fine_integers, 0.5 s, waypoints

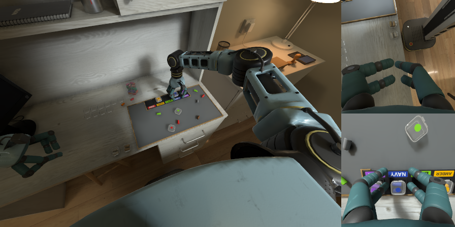R 540 -239 33, -16 0 -99, -1 100 0, 42, tips 19 -29 131, 19 29 131, -19 28 131, -19 -29 131. L 346 294 164, -7 -42 -91, -99 17 -1, 0, tips 2 0 131, 19 -15 109, -19 -13 109, -19 13 109. Base. Head -22 57. Camera 118 -25 561, 50 -20 -84, -37 -93 0
54031,-23894,3289,112,-29843,-20,4153,1858,-2898,13126,1857,2876,13085,-1857,2832,13062,-1857,-2872,13123,34554,29431,16413,17920,-21284,4051,0,238,29,13104,1857,-1483,10945,-1857,-1308,10854,-1857,1319,10874,0,0,0,-3826,9962

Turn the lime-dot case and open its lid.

52015,-23775,5246,5628,-29631,244,4339,1858,-2998,13126,1857,2941,13086,-1857,2952,13065,-1857,-2942,13126,34699,29503,16329,17918,-21237,3935,0,85,-63,13187,1857,-1292,10566,-1857,-1285,10600,-1857,1266,10628,6,4,1,-3824,9960
